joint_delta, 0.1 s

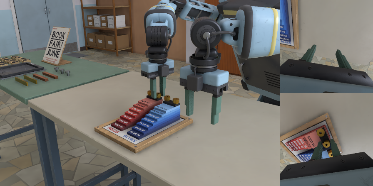R joints 132 0 -121 65 -60 72 137, 570 3 92, 1 -1 -100, -99 -15 0, 27. L joints 124 42 -98 74 97 -90 52, 600 311 136, 1 -1 -100, -33 94 -1, 66. Torso joints 425. Base. Camera 994 852 434, -36 -87 -33, -92 40 -5

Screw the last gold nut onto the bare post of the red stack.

R481508532497465521250507 B500500500
